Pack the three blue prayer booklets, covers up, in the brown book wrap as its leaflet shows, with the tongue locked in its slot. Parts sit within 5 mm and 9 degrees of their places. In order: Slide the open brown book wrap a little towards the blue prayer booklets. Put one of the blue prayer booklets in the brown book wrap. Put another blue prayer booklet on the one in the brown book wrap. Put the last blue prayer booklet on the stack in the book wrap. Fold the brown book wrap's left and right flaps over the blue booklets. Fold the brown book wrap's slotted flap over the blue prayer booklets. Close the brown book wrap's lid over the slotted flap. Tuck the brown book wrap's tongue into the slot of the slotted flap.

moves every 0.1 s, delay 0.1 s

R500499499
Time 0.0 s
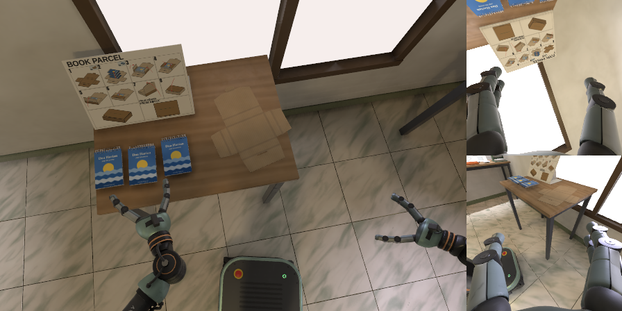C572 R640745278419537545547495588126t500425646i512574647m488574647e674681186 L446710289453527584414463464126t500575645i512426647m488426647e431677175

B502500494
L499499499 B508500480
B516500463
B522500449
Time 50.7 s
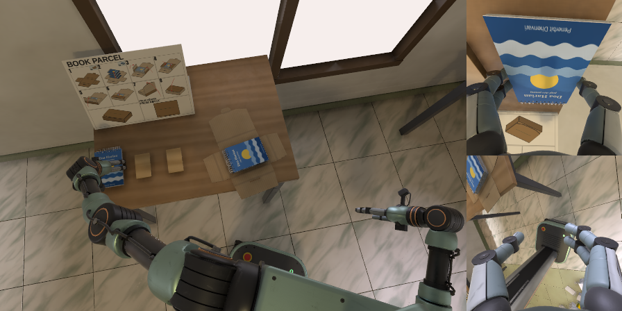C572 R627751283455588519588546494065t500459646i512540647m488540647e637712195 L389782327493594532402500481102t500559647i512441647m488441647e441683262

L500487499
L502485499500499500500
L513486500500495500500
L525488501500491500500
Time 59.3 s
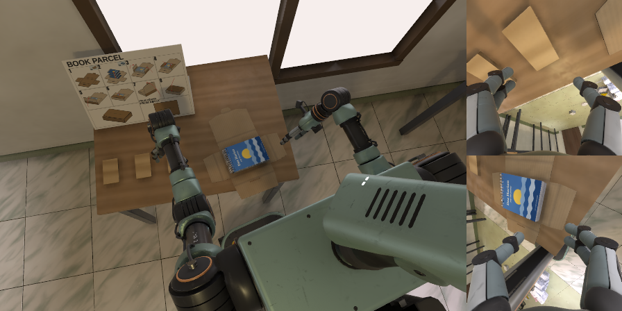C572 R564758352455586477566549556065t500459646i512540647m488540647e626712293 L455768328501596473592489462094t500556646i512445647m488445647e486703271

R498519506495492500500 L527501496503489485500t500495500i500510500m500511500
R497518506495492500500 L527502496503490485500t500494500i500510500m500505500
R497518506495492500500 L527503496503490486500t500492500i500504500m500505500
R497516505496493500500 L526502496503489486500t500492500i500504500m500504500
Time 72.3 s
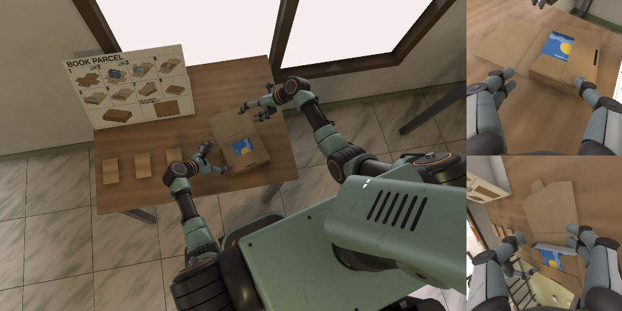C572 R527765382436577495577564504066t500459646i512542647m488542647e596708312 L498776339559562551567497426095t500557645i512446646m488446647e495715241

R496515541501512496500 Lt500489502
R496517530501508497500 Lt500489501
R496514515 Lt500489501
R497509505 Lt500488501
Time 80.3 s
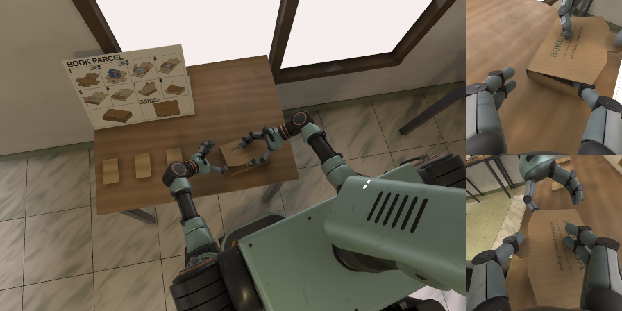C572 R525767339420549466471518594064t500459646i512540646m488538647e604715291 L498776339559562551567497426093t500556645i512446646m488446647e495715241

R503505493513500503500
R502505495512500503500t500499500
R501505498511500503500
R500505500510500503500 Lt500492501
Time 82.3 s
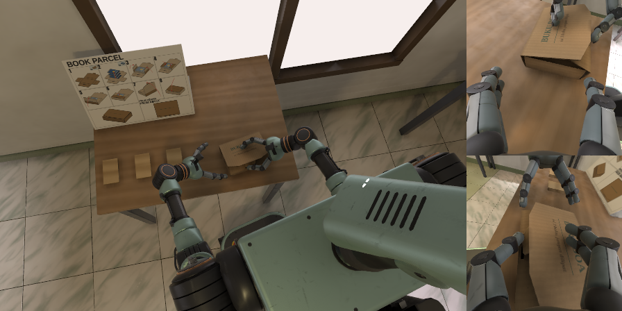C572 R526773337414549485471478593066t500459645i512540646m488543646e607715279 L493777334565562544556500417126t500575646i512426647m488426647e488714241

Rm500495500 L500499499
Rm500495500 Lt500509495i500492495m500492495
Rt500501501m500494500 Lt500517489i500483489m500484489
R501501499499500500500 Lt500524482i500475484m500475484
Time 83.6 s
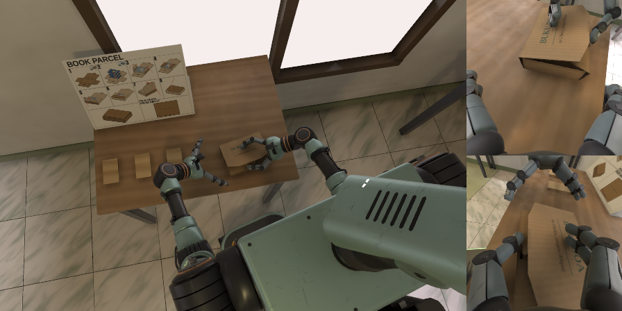C572 R526772338414549484471479593066t500458646i512540646m488541647e607715279 L495778334567562542553500415126t500598629i512403632m488403632e488714242

Rm500492500 L533505508502512499500t500487510i500510507m500512508
Rt500501499 L526504506501510500500t500487509i500512509m500513509
R501501499499500499500 L516502503500507500500t500487508i500512508m500513508
L507501500500503500500t500487505i500515506m500513505
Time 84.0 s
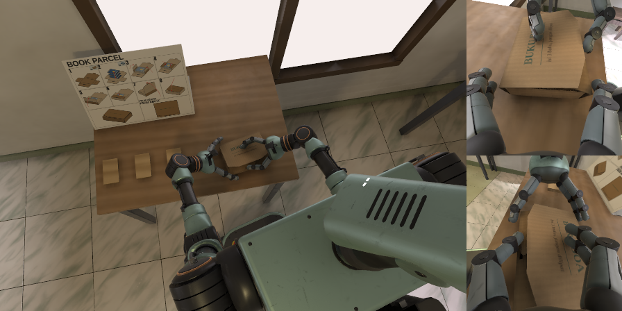C572 R526772338415549483470480594066t500458646i512540646m488541647e607715280 L507780337573560532539502408126t500582642i512416642m488418642e493712251

R501501498 L503499500t500495502i500515504m500514503
Rt500502500 Lt500500499i500502501m500502501
Rm500493499 Lt500497501i500501501m500502502
Rt500503500m500494499 Lt500490504i500504503m500504503
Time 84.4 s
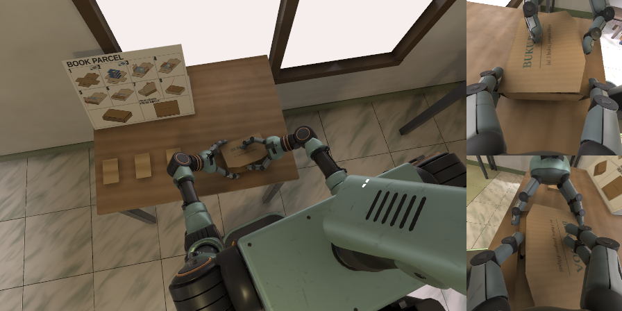C572 R526772338415550483470480594066t500457645i512540646m488539647e607715280 L508780337574560531538501407126t500578643i512428646m488426645e494712253

R500501500 Lm500508503
R500500500498500499500 Lt500485506i500512503m500515504
Rm500496500 Lm500514503
Rt500504500 Li500510502
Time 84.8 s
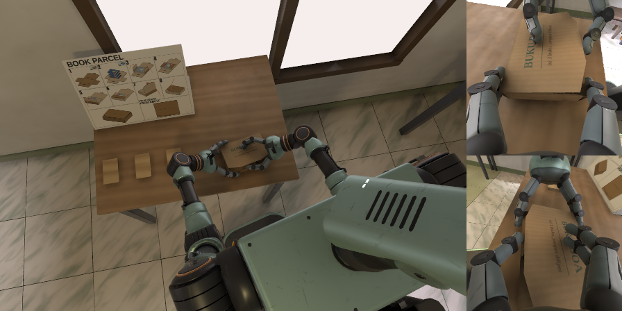C572 R525772338415550483470481594065t500457645i512540646m488538646e607715280 L508780338574560531538501407122t500570647i512433648m488430647e494712253

Rm500497500 Lm500509502
Rm500498500 Lm500508502
R501501500
Li500509502
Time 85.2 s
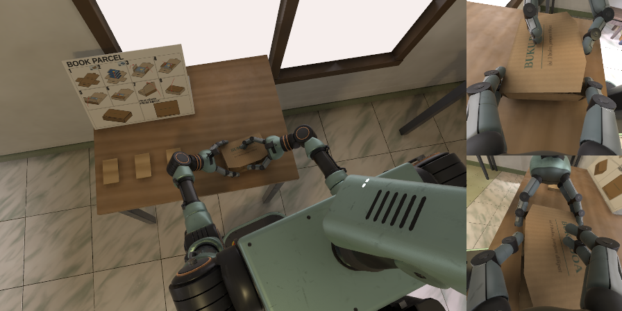C572 R526772338415550483470482594064t500458645i512540646m488538646e607715280 L508780338574560531538501407122t500571647i512433648m488431647e493712253

R501502501m500499500
R500503501500500500500m500499501
R500504501t500504500m500500501
R501505501 Lt500491503i500511502
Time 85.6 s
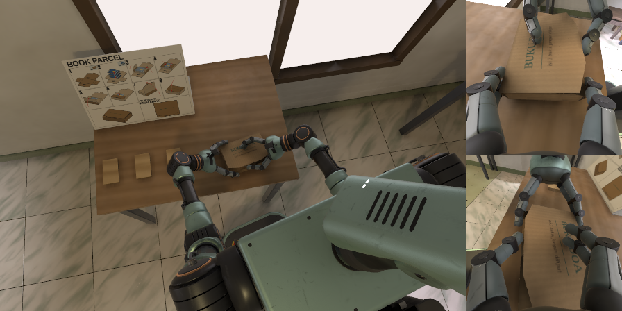C572 R525773338415549483470481593064t500458645i512540646m488538646e607715280 L508780337574560531538501407122t500571647i512432648m488431647e493712253

R502505502m500501501
R503506503498501499500
R505506506m500502501
R507506508498500498500t500505500m500503501
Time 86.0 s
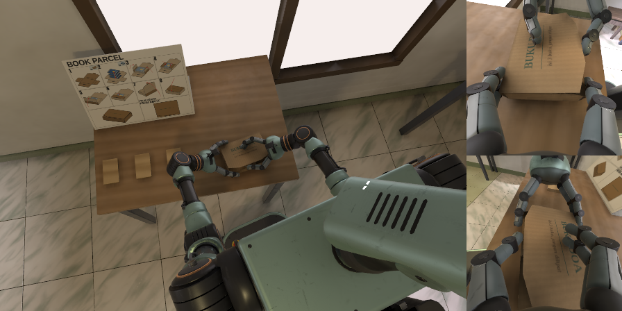C572 R526773338414548483471481594065t500457645i512540646m488538646e607715281 L508780337574560531538501407122t500571647i512432648m488431646e493712253

R508506509m500503501
R509506508498501498500t500507500m500503501 Lt500492502i500513503
R510506504t500508500
R511506499t500506500i500497501m500496500
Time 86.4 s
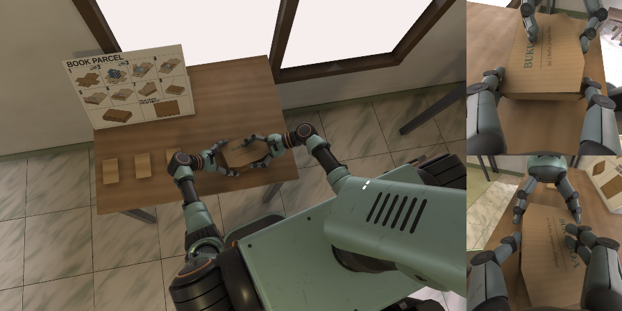C572 R527773340414548482470482594070t500455646i512540646m488542647e608715283 L508780338574560531539501408122t500570647i512432647m488430646e494712253

R512505495t500509499i500493500m500490499
R513504492t500513498i500490499m500485498
R510504492
Rm500482498
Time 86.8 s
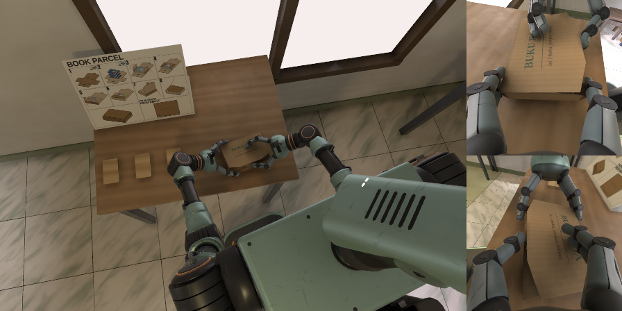C572 R530773339414549483470481594060t500463645i512533646m488546647e610715281 L509780338574560531539501408122t500571646i512433648m488431647e494712253

Rt500504500m500483499
Rt500501500i500501501m500484499
R504504498t500499500i500503501m500486499
R504503502498500498500t500499500
R504502506499499498500t500499500i500503500m500487499
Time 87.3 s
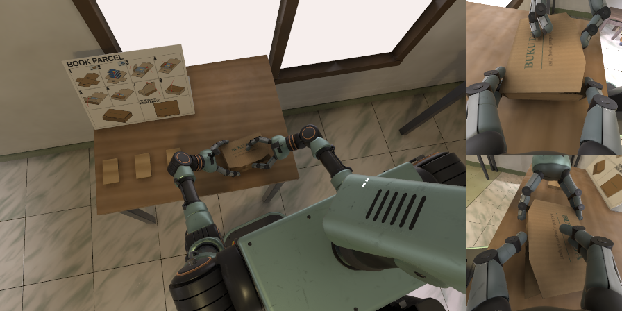C572 R531773339414549483471481594059t500463645i512532646m488547647e611715281 L509780338574560531538501408122t500571646i512433648m488431647e494712253

R503499506497499498500
R501496503495500497500t500501500m500492500
R493494497
R486495491497501499500
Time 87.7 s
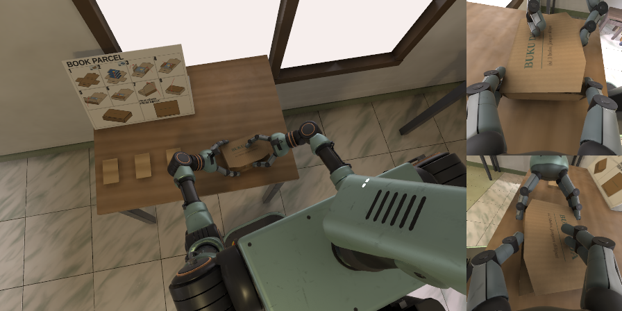C572 R531772341415550480469484594062t500458645i512535646m488541647e610715284 L509780338574560531538501408122t500571646i512433648m488431647e494712253

R489498491500501500500
R496501495504500501500
R499503500t500501500
R498503504500500500500i500501501
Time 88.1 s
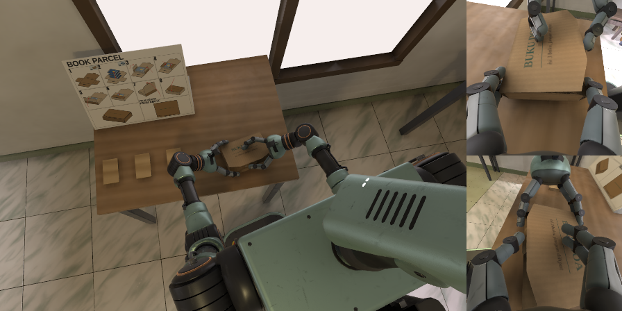C572 R527771338415550481469483594060t500459645i512535646m488537647e608715280 L508780338574560531538501408122t500571646i512433648m488431647e494712252

hold
hold
hold
R499502501
R498504501500501500500
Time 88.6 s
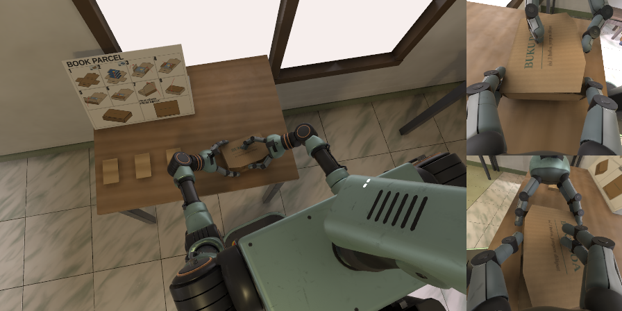C572 R526772339415550481469482593061t500457646i512536647m488534646e607715282 L508780338574560531538501408122t500571646i512433648m488431647e494712253

R499505500
R499506500500500500500
R500507501499500499500
R502507502
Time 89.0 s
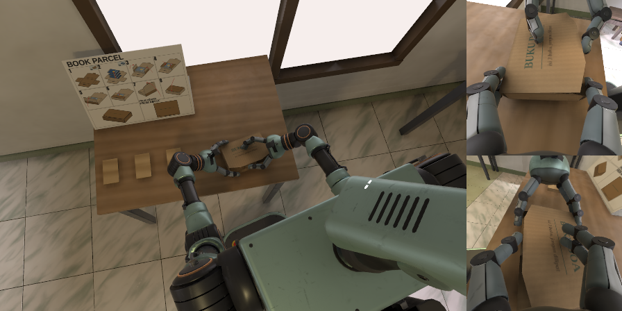C572 R526772339414549482469480593061t500457645i512536647m488533646e607715282 L508780338573560531538501408122t500571646i512433648m488431647e494712253

R504508505
R506508507
R507508509498501498500 Lt500493502i500514503m500508502
R509508509
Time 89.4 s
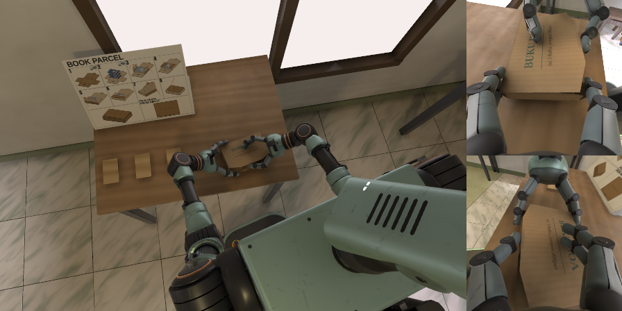C572 R527772340414548481469481593064t500454646i512536647m488534646e607715283 L508780338574560531538501408122t500570646i512433648m488431647e494712253

R511508505
R512507500
R512506496t500511500i500498500m500496500
R512506493t500513499i500495499m500492499
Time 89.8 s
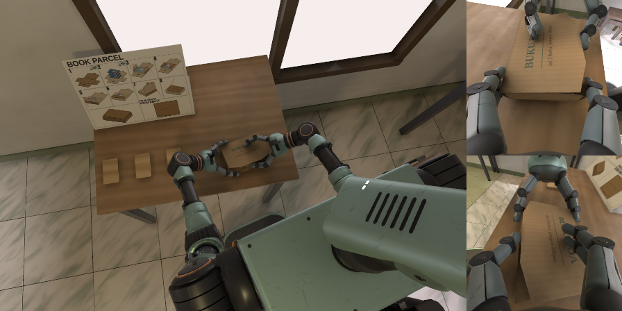C572 R529773340414548482470481593067t500454646i512536647m488540647e609715284 L508780338574560531538501408122t500571646i512433648m488432647e494712253

R510505494t500512499i500495499m500488499
R507505496t500507499i500497499m500487498
Rt500503500i500501500m500488499
Rt500502500m500489499
Rt500501500i500503500
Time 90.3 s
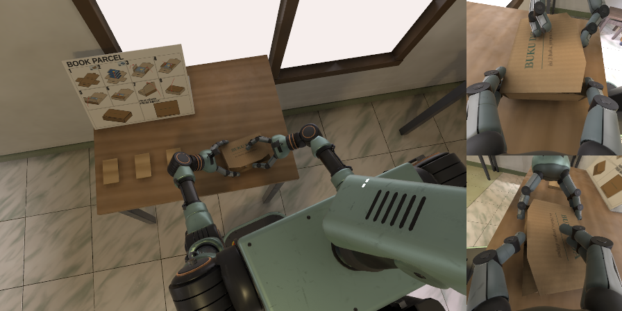C572 R531773339414548482470481593060t500461645i512532646m488544647e611715282 L508780338574560531538501408122t500571646i512433648m488432647e494712253

R503504501498500498500t500501500m500490499
R502502503499500498500t500500499i500502500
R502500503497501497500
R500496502495501497500t500501500
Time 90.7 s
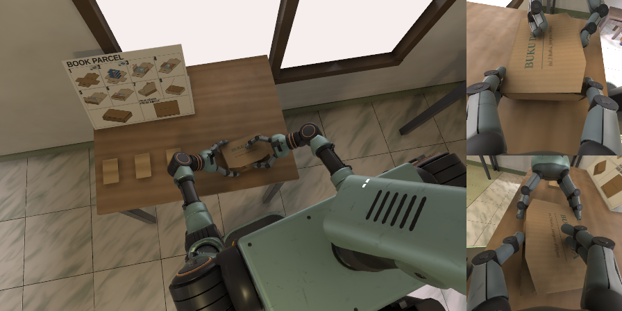C572 R531773340415549482469481593063t500458645i512534646m488542647e611715283 L508780338574560531538501408122t500571646i512433648m488432647e494712253

R493494497i500501500m500493500
R485494492498500499500 Lt500492503i500512503m500506502
R488498491501500500500
R496502494503500501500m500498500
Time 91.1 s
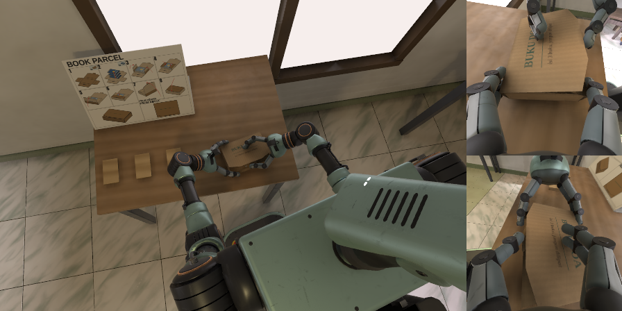C572 R527771338416550480469485594060t500459645i512535646m488537647e608715281 L508780338573560531539501408122t500571646i512433648m488432647e494712252

R500503498502500501500
R500503502
hold
R500502501
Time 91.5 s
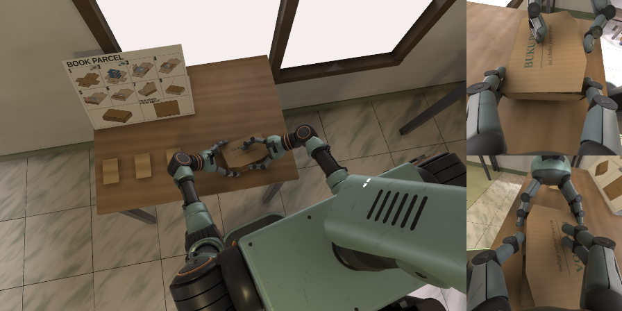C572 R526772338415549481469482593060t500458646i512535646m488535646e607715280 L508780338573560531538501408122t500571646i512433648m488431647e494712252

hold
hold
hold
R500502501
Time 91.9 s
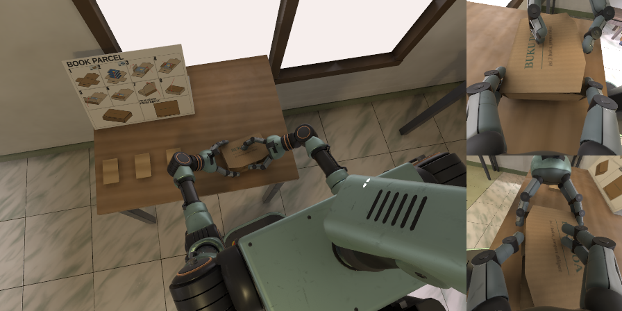C572 R526772338415549482469482593060t500458646i512535646m488535646e607715281 L508780338574560531538501408122t500571646i512433648m488431647e494712253

R499504501
R499504501501500500500
R500504501
R501503501499501500500
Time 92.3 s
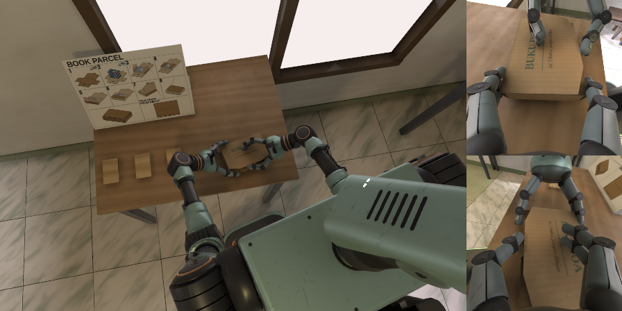C572 R526773338415549482469481593060t500458646i512535646m488534646e607715281 L508780338574560531538501408122t500571646i512433648m488431647e494712253

R503502503
R505502505499500499500
R506502507
R507502508499500499500
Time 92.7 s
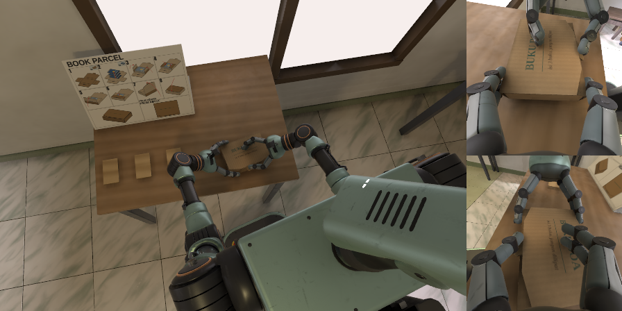C572 R527774339415549482469482594060t500457646i512535646m488534646e607715282 L508780338574560531538501408122t500571646i512433648m488431647e494712253

R508502507t500502500i500505500m500506500
R508502503
R509502498t500504500i500500501m500500501
R510502494t500503500i500502500m500502500
